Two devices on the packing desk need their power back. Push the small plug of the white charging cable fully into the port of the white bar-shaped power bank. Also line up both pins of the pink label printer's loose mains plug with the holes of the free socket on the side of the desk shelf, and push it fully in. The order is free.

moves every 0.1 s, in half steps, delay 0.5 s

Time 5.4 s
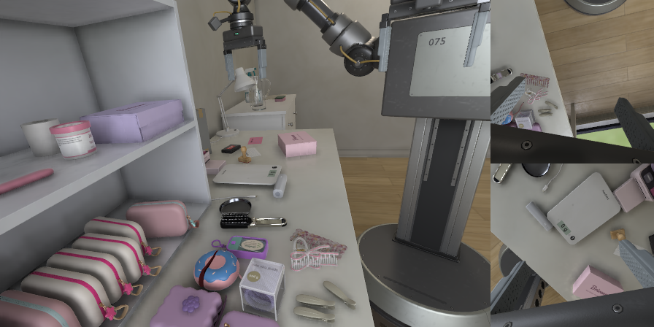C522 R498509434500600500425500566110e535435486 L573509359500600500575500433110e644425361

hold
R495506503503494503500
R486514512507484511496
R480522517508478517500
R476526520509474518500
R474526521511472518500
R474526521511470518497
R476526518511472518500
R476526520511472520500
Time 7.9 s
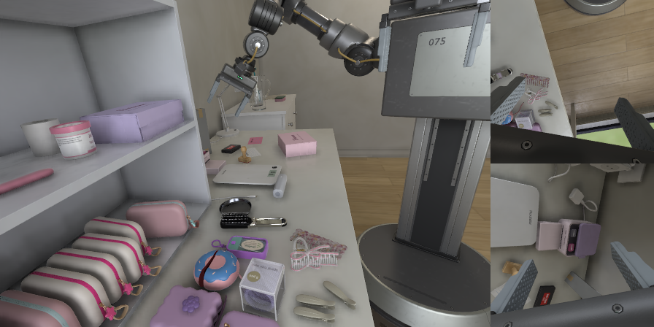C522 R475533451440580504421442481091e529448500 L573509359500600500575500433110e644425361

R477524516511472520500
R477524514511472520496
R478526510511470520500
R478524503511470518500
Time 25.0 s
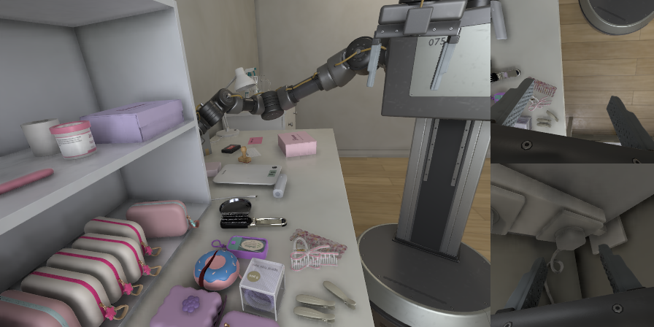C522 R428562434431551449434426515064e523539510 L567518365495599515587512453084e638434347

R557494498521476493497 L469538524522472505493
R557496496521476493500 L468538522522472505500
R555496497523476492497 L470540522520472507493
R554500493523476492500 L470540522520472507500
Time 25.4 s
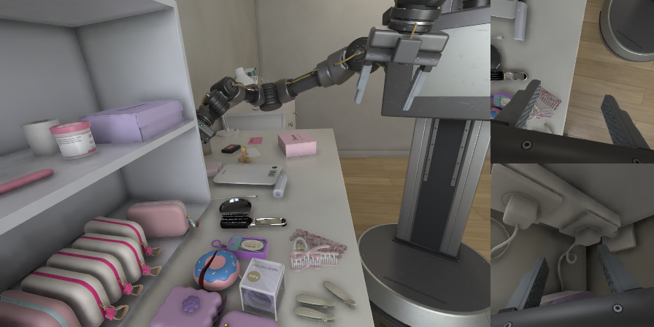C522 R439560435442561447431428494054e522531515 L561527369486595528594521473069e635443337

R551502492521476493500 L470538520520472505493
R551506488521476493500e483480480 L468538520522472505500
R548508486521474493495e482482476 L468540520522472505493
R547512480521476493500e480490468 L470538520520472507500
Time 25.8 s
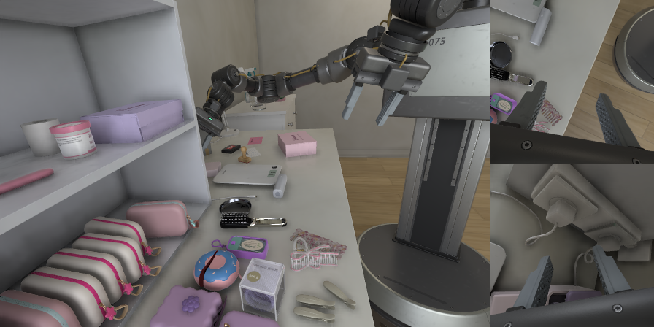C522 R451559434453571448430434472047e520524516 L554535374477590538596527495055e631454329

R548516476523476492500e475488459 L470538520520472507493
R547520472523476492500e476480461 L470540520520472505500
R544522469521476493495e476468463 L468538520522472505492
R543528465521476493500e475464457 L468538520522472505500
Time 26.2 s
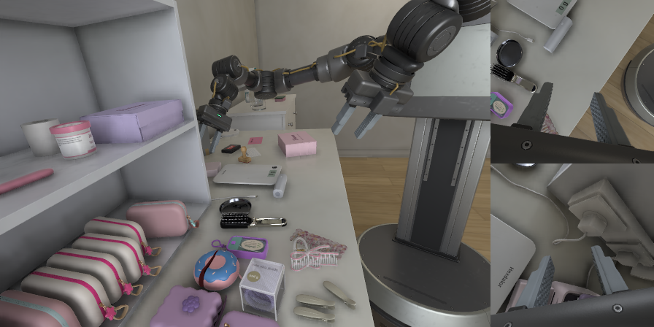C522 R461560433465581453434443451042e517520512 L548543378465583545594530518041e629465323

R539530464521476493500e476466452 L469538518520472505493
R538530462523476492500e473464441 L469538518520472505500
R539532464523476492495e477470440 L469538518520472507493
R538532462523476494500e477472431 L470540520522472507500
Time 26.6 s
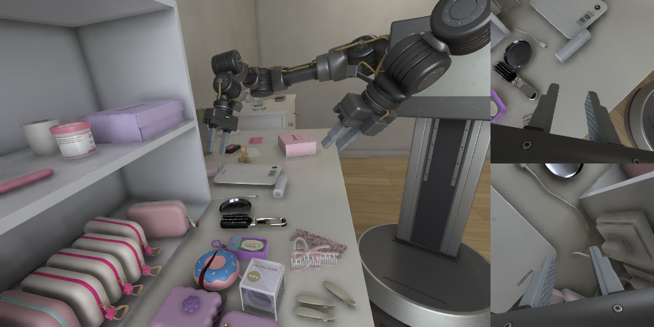C522 R470563428476589461441455433037e513516505 L542551382453574548587529540027e626477320

R536532462523476494500e480472429 L469538518520472505496
R536530462521476493500e482476426 L469540518520472505500
R537530464521476493496 L468536514520472505495
R539532464523476492500e488480417 L471540515522472505500e498544507
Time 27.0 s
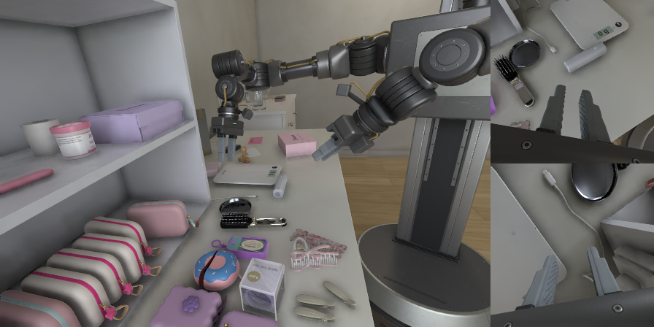C522 R478569421486595471452468418032e508509494 L535558386441566548576525560012e623490319

R536530462521476495500e491476414 L470538513522472507500e494576516
R529522468517480496500e497476427 L471538509520472507500
R523518478514486497500e500482442 L473540509520472505500
R513510486508492498500 L475532506518474506500
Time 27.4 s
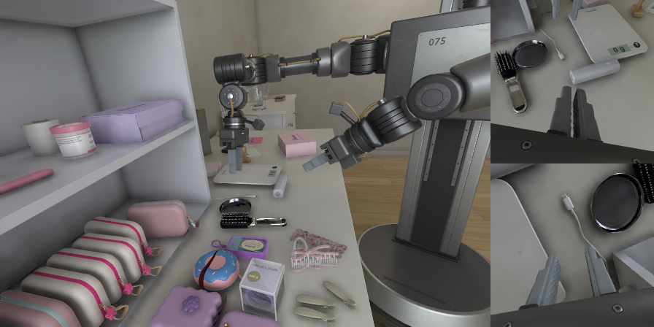C522 R485575413494599484465483408028e504505479 L529566389430557544562518576000e621504320

R505504497504496499497 L479530507515478504500
R502500501500500500497 L488518503509486502500
R500498500500500500497 L496506499504494501500
hold
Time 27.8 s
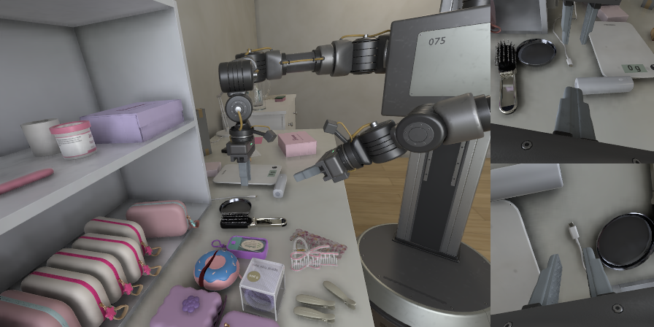C522 R492581407499600498479497402028e503501465 L523574391420547537546508589000e620519324

hold
hold
hold
hold
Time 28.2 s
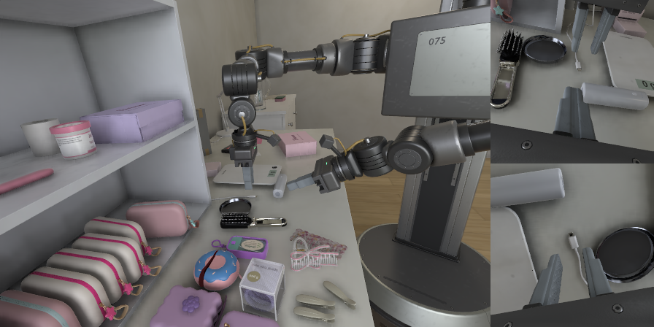C522 R493582406499600500482500402025e503500463 L519579392415543530534500594000e619526327

hold
hold
R501500496
hold
hold
R500500500
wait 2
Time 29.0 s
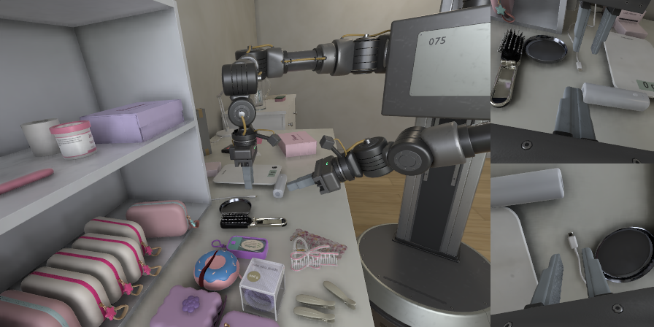C522 R493582406499600500482500402025e503500462 L519579392415542531534500594000e620526327

R500514500500498500497e498500500 L491508506
R502530500500494498495e500498498 L482518513
R502538500500494498500e501496494 L475526516
R500534498500494500500e499496494 L473530515
R500522498e500494492 L475524516
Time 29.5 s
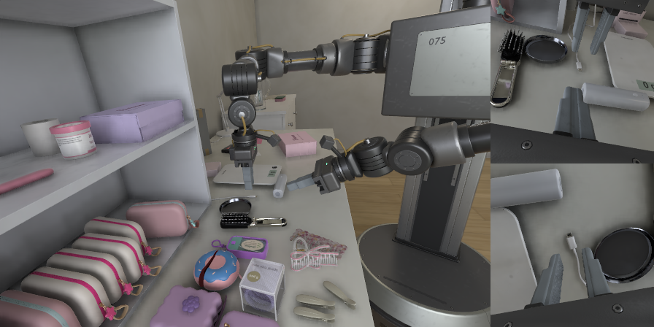C522 R493582405499600500482500402025e503500462 L519579392415542531534500594000e620526327

R502520500e500494492 L481520515
R502518501e500498498 L487514514
R500514500e500498498 L490508509
R500508500e501498496 L495504505
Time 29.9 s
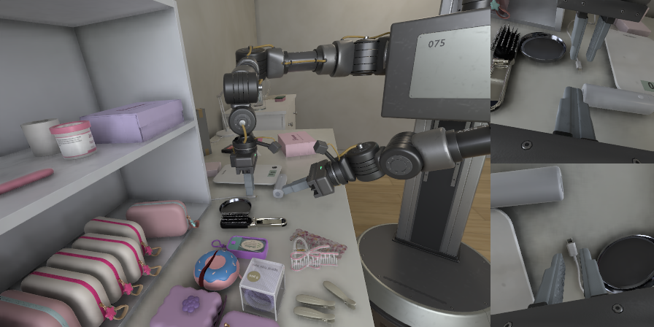C522 R493588405500600500485500401020e504500461 L515583395415543531534500594000e617530332

hold
hold
hold
hold
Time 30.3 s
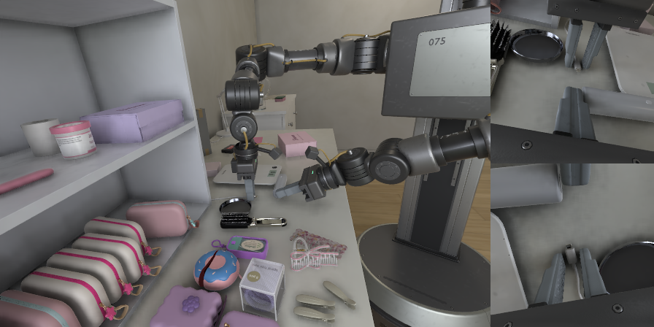C522 R493591405500600500486500401020e504499460 L512587398415542531534500594000e615533337

R500504500
R500502500500500500480
hold
hold
hold
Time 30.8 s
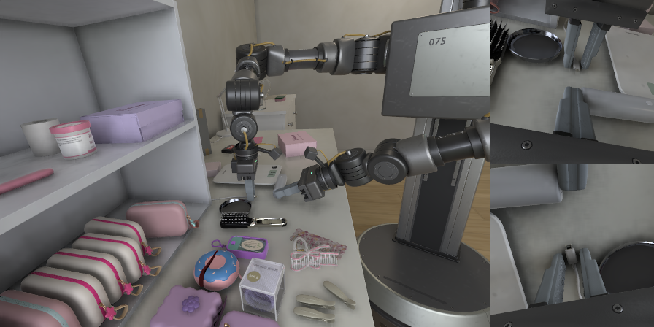C522 R493591405500600500486500401020e504498460 L511587398415542531534500594000e615533338

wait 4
R500482500500506500500
R500466500500514500500
R503458503500522500500e502470508
R509464510500526500500e502470510
R512476516500530500500e502478516
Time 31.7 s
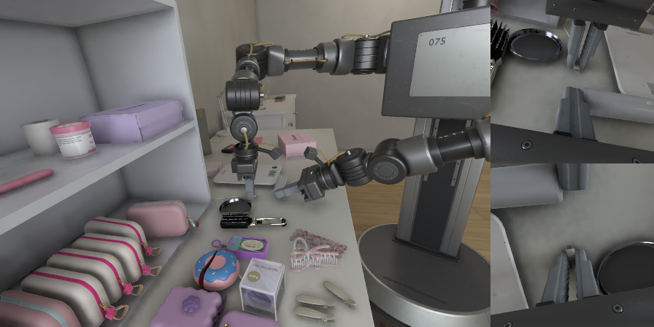C522 R493591405500600500486500401010e504498460 L511587398415542531534500594000e615533338

R515488519500534500500
R518496522500536500500
R518498522500534500500
R518498524501534498500e501494520
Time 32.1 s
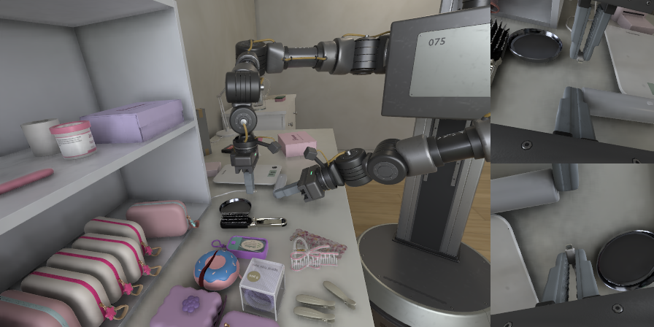C522 R494585406500600500473500404010e504494461 L511587398415542531534500594000e615533338

R518498524501534498500e501486522
R518498522500536500500e502488524
R518498524500536500500
R518498522500534500500
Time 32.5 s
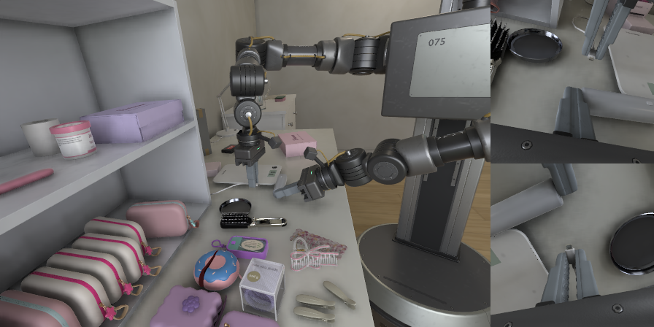C522 R497583410500600499451499413010e504493466 L511587398415542531534500594000e615533338

R518498522500534500500
R518498522500534500500
R518498524502536500500
R518498524502534500500
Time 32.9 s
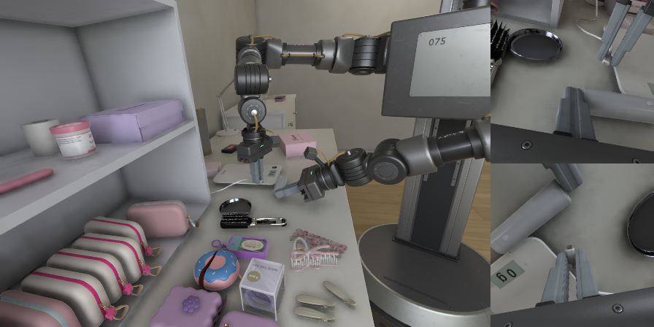C522 R500583415500600500431500427010e504491471 L511587398415542531534500594000e615533338

R518498524500534500500
R518498524500536500500
R518498524500536500500
R518498522500536500500
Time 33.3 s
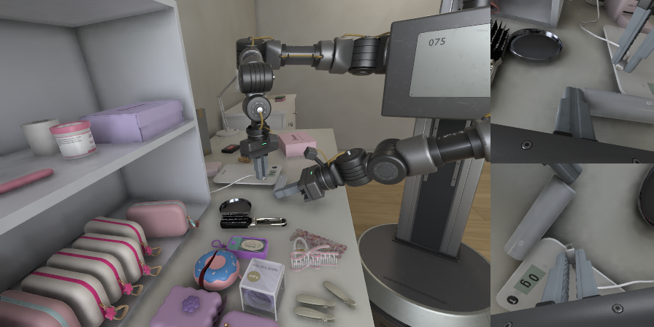C522 R504582419500600500416500446010e504492476 L511587398415542531534500594000e615533338

R518498522500534500500
R518498522500534500500e504498524
R518498524500534500500e505496521
R518500522500536500500
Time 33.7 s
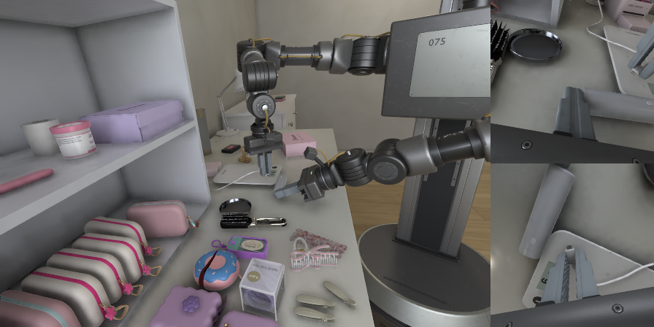C522 R507582424500600500405500468010e505493481 L511587398415542531534500594000e615533338

R518502522500534500500
R517504520500534500500
R517504520500534500500
R514504517500532500500
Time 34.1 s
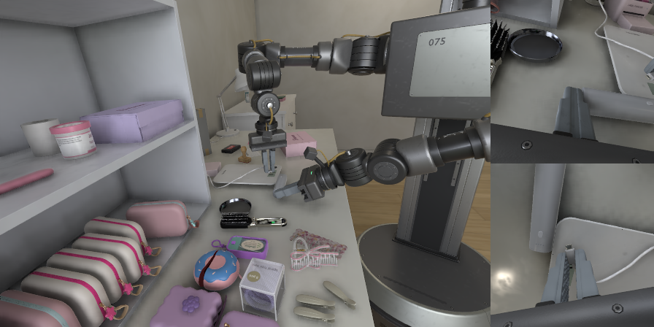C522 R511582429500600500400500491010e506493486 L511587398415542531534500594000e615532338

R514504515500528500500
R508504508502516500500
hold
R500500500
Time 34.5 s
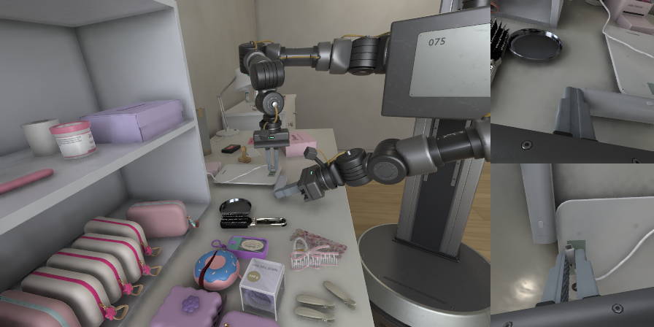C522 R514583433499600500401499516010e507495490 L511587398415542531534500594000e615533338

hold
R500498500498502500500
hold
R500500500
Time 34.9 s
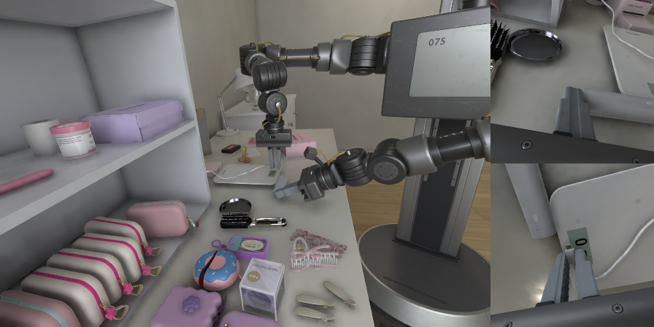C522 R516583435500600500404500528010e507495491 L511587398415542531534500594000e615533338

R508504498
R519508493500498500500
R528512489
R529514485
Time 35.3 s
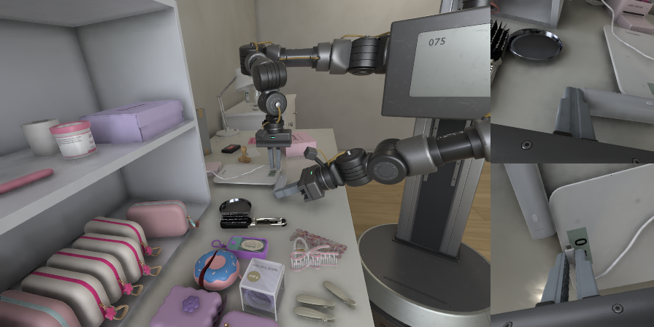C522 R516583435500600500404500529010e507496491 L511587398415542531534500594000e615533338

R521514485500500498500
R511512485
R503508489
hold
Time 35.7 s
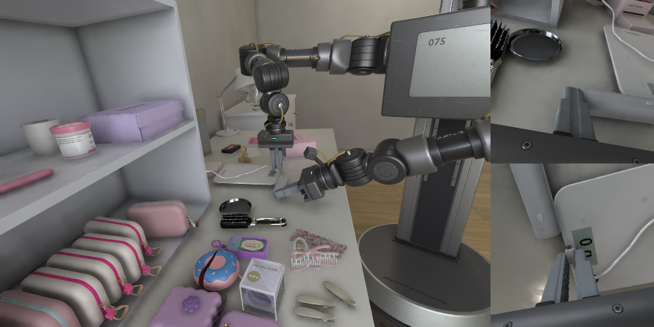C522 R520585434499600500404500528010e507496489 L511587398415542531534500594000e615533338

hold
hold
R500500500
R500500498502498500500
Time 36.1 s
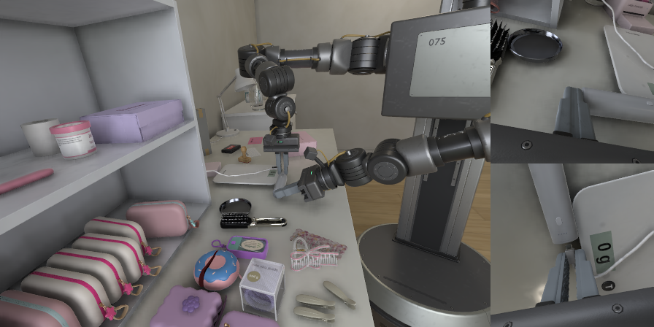C522 R522587431500600499404500528010e505497485 L511587398415542531534500594000e615533338

R501500496
R501500494
R499500494 L500500502
R499500494
L501500504
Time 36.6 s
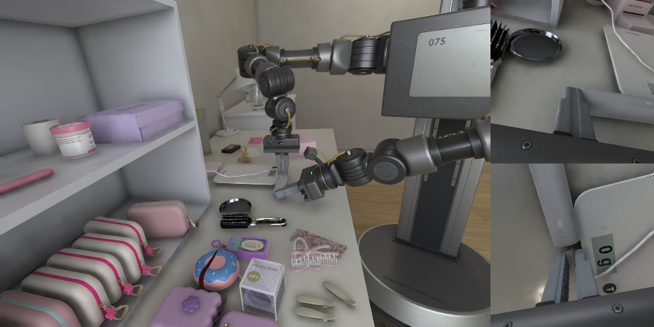C522 R521587431500600500404500528010e505497485 L511587398415542531534500594000e615533338

hold
hold
R500502500 L501500504500502500500
R500502502
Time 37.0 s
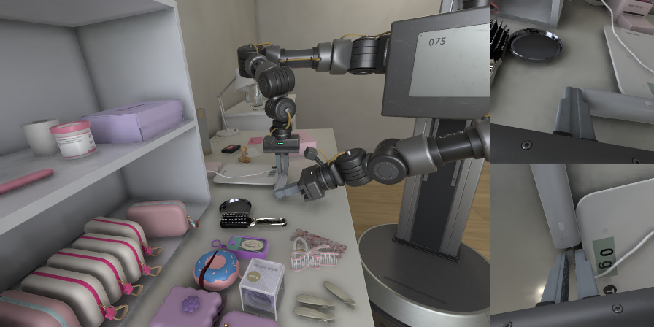C522 R521587430501600500404500527010e505497484 L511587398415542530533500594000e615533338

hold
hold
hold
R499502496
hold
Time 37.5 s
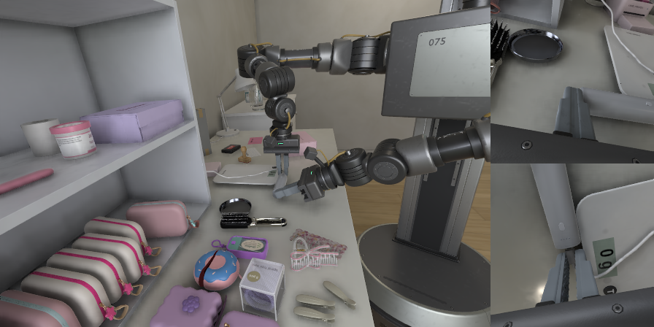C522 R521587430500600500404500527010e505497484 L511587398415542531534500594000e615533338

R499502494
R499502494
hold
hold
R500502502
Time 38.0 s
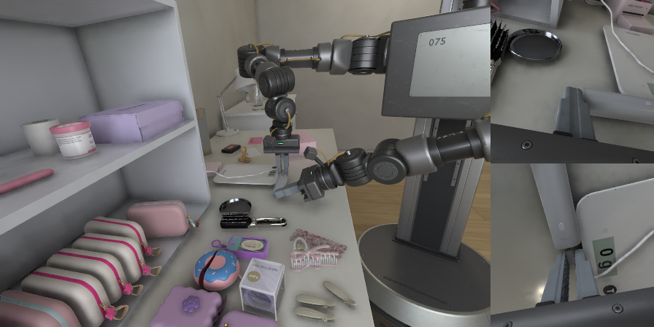C522 R521587430501600500404500527010e505497484 L511587398415542530534500594000e615533338

R501502506 L500500502
R502502508
hold
hold
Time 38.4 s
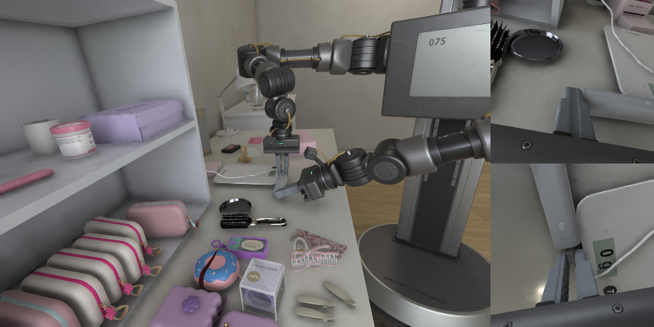C522 R521587430501600501404500527010e505497483 L511587398415542530534500594000e615533338

hold
R501500498
R501500496
R499500494 L502500501
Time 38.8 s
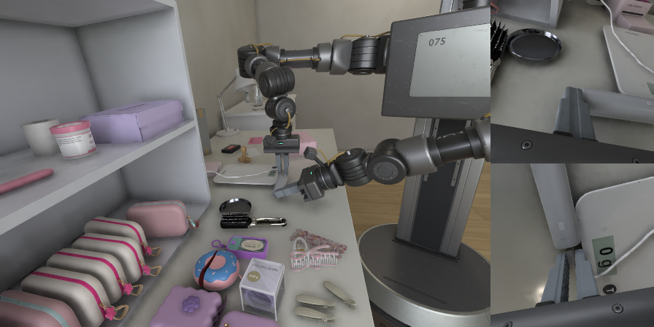C522 R522587431500600500404500527010e505497485 L511587398415542531534500594000e615533338

R498500492499500502500e499492494 L503500503
R498500490 L501500506
R497500488496500501500 L502500510
R497500486 L503500514
R497500486494500501500 L506500517
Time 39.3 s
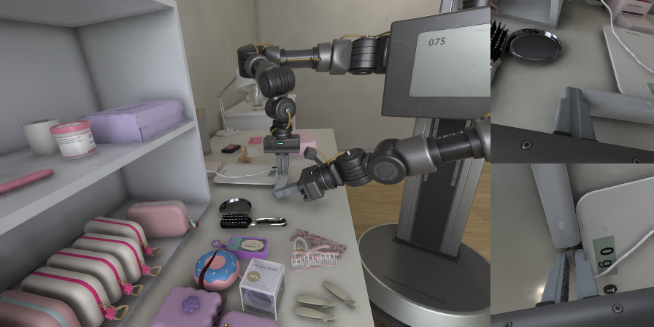C522 R522587430501600500404500527010e505497484 L511587398415542531534500594000e615533338

R496500484 L505500519
R496500483492500502500 L505500521
R496500483
hold
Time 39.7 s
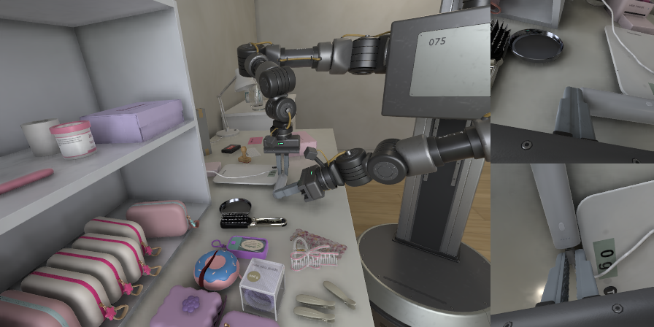C522 R521587430500600500404500527010e505496483 L511587398414542529533501594000e615533338

hold
R496500483 L506500525
R495500481
L507500527
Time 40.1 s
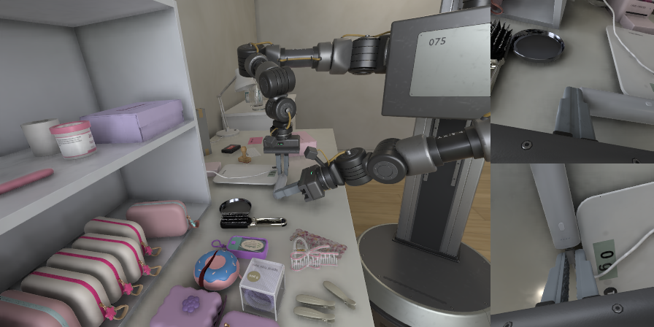C522 R521587429500600499404500527010e505496483 L511587397414542528532501595000e615533338

R495500481 L507500529
hold
hold
R496500484496500501500 L504500524
R498498490 L502500516
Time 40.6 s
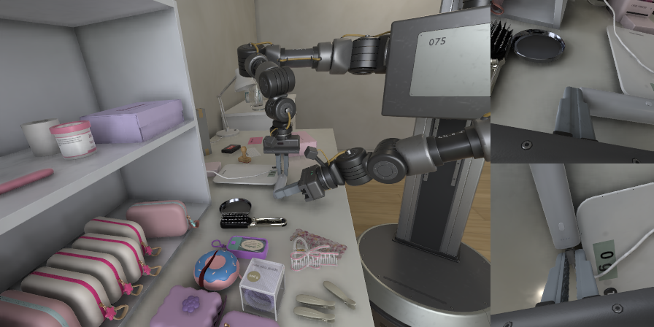C522 R521587429500600499404500528010e505496483 L511587397414542528531502595000e615533338

R499498496498500500500 L500500510
R500498500500500500500 L501500504
R501498504
R501498506
R501498504
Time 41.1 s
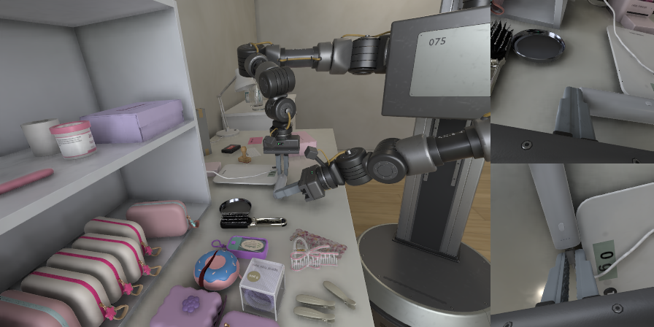C522 R521587429500600500404500528010e505496483 L511587397414542529532501595000e615533338

R500498500
R499500496
L500500498
hold
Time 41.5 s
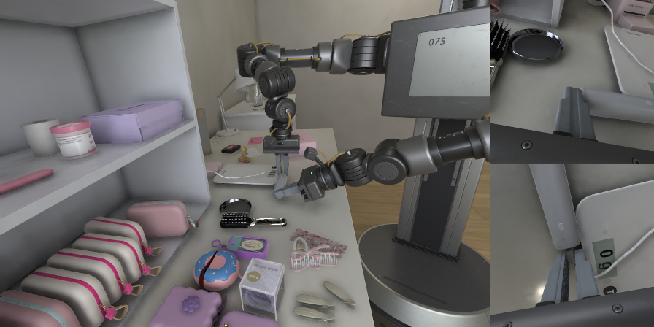C522 R521587430500600500404500528010e505496483 L511587398415542531534500594000e615533338

hold
R500498502
R501498504
R503498503
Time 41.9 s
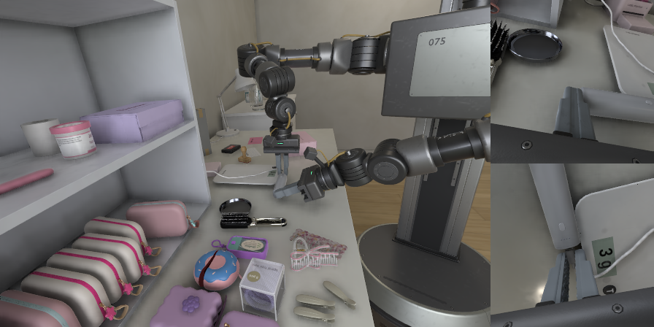C522 R521587430500600500404500528010e505496483 L511587398415542531534500594000e615533338

R503498503
hold
hold
hold
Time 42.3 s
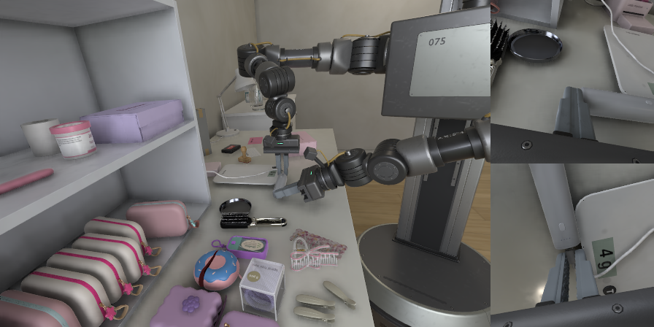C522 R521587430500600500404500528010e505496484 L511587398415542531534500594000e615533338

R499500496
R499500494
R500500490 L502500501
R500500490498500500500 L503500505
R497500488496500501500 L503500512
R495500487 L504500517
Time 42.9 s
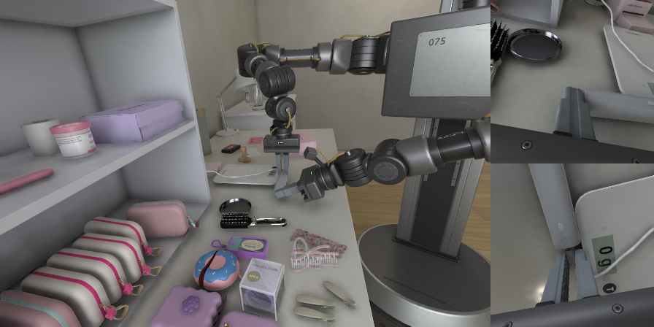C522 R521587431500600500404500528010e505496484 L511587398415542531534500594000e615533338

R496500484494500501500 L505500521
R495500481 L506500525
R495500479492500502500 L507500529
R494500477 L509500535
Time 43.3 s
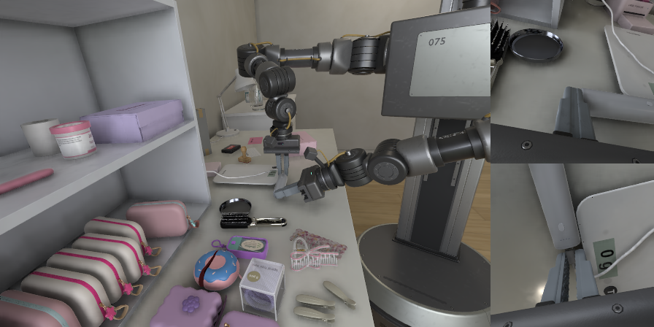C522 R521587429500600501404500528010e505496483 L511587397415542530533500594000e615533338

R494500475490498502500 L509500539
R494500475 L510500541
R494498475
R494498475490500502500
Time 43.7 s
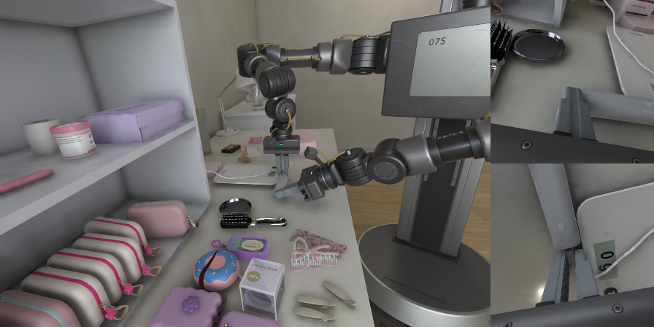C522 R521587429500600501404500528010e505496482 L511587397414542528531502595000e615533338

L507500537
R496498476
hold
R497498480 L508500531
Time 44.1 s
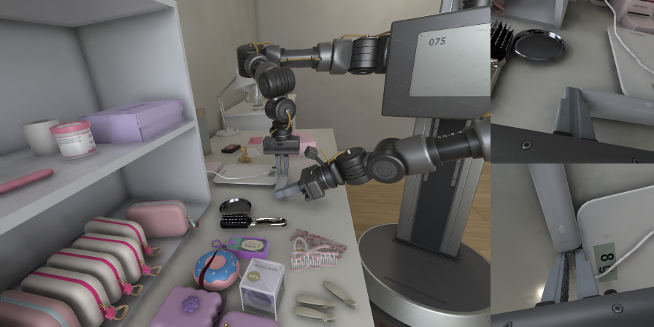C522 R521588429500600500404500527010e505497482 L511587398413542527530502595000e615533338

R499498488494500501500 L506500523
R499498494498500500500 L504500516
R500498500500500498500 L501500506
R501498504 L500500500
R501496504
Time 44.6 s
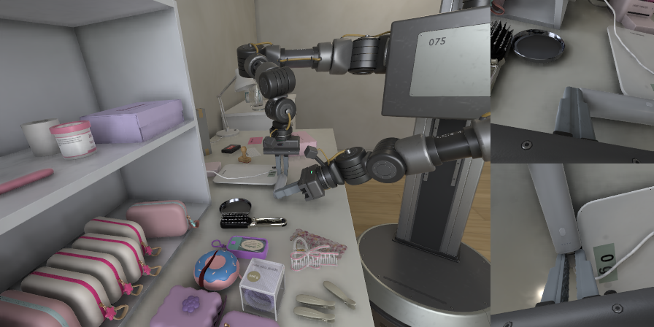C522 R521588428499600500404499528010e505497482 L511587398413542527530502595000e615533338

R501496504
R500494502
hold
hold
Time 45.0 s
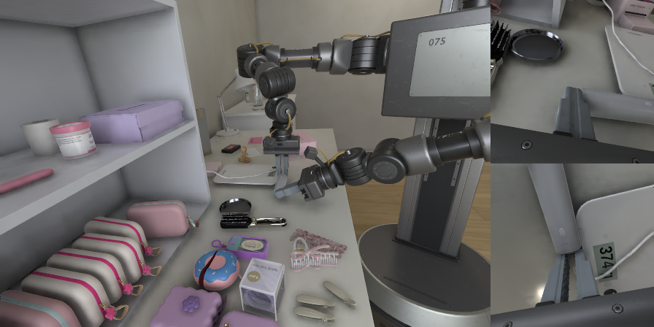C522 R521587429500600500404500528010e505497483 L511587398414542530533501594000e615533338

hold
R501500498504500499500
R501502496508500498500 L502500501
R502502493510500498500e496486460 L505500503
